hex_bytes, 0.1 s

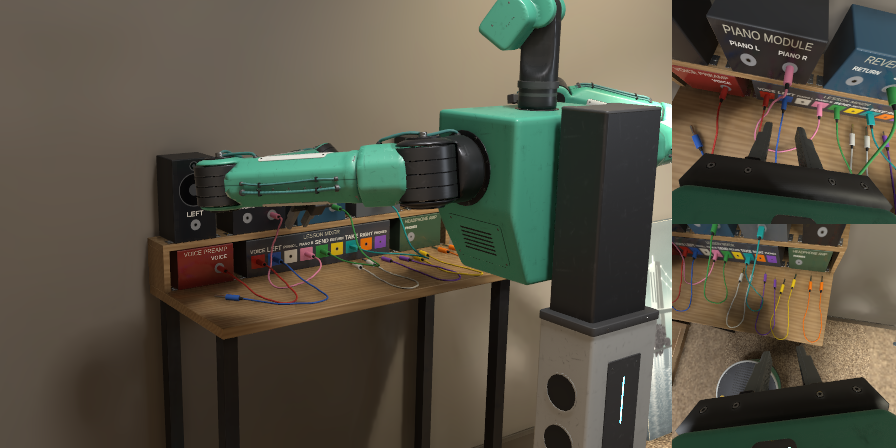R 435 350 2165, -38 88 27, 59 0 81, 37. L -91 474 2098, -36 77 52, 83 0 56, 34. Base. Camera 632, 0 22 97, 100 -1 0

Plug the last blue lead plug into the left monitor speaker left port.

800800800800800800AAD7C575D7A286A80077BB0D800800800
